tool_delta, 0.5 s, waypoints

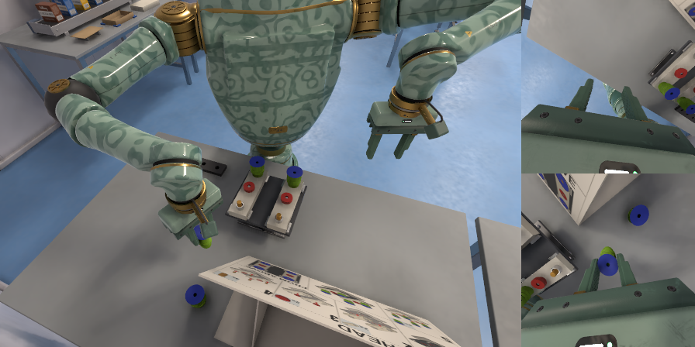R -140 513 275, 0 100 -2, -68 -2 -74, 31. L 268 427 424, 0 100 0, -100 0 1, 52. Base. Camera 655, -2 76 65, 100 3 0

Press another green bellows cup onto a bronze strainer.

R506395461501499500498 L500500500
